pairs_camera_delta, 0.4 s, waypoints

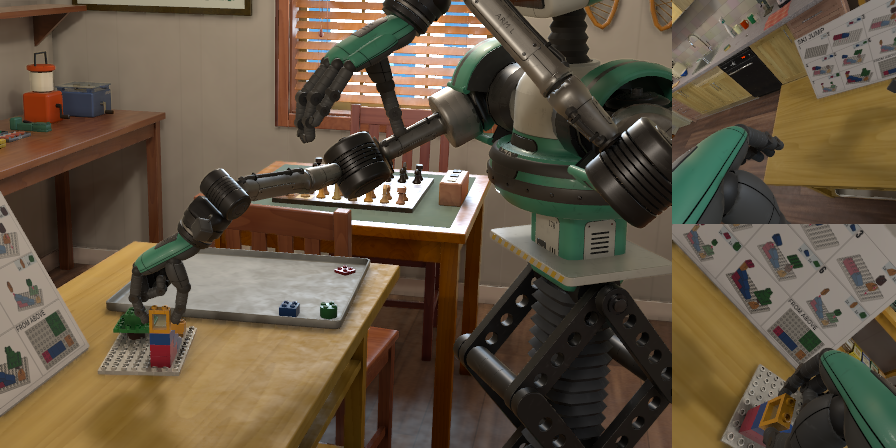R -276 143 1542, -2 96 29, -100 -3 3, 20, tips 15 22 124, 16 69 125, 6 45 62, -10 43 56, -22 42 51. L 19 -114 1177, -2 96 26, 96 -6 27, 96, tips 15 12 123, 21 -106 124, 4 -106 125, -13 -107 122, -28 -104 102. Base. Camera 637, 2 -97 -26

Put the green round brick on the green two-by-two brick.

R: position x=+0 y=-36 z=-9 grip=+8 thumb thumb_x=+0 thumb_y=-5 thumb_z=+0 index index_x=-1 index_y=+7 index_z=+0 middle middle_x=+0 middle_y=-1 middle_z=+9 ring ring_x=+0 ring_y=-2 ring_z=+8 little little_x=+1 little_y=-2 little_z=+7 | L: position x=+0 y=+0 z=+0 | base forward=+0 left=+0 turn_left=+0.0
